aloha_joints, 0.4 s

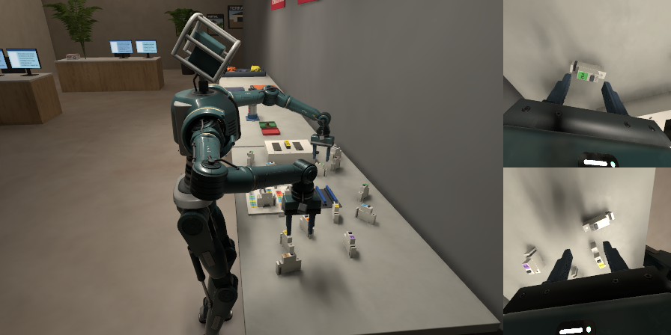R joints 109 91 -119 120 -96 81 -61, 330 -413 146, 0 0 -100, -100 0 0, 58. L joints 92 29 -117 57 -73 69 -98, 596 260 101, 0 -1 -100, -84 54 -1, 58. Torso joints 484. Base. Camera 111 -1230 752, 7 90 -42, 100 -8 0
[1.608, 0.501, -2.050, 0.993, -1.271, 1.203, -1.713, 0.53, 1.895, 1.595, -2.082, 2.094, -1.672, 1.417, -1.066, 0.53, 0.484, 0.000, 0.000, 0.000]

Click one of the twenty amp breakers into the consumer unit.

[1.535, 0.470, -2.051, 0.927, -1.283, 1.161, -1.735, 0.53, 1.895, 1.595, -2.082, 2.094, -1.672, 1.417, -1.067, 0.53, 0.484, 0.000, 0.000, 0.000]
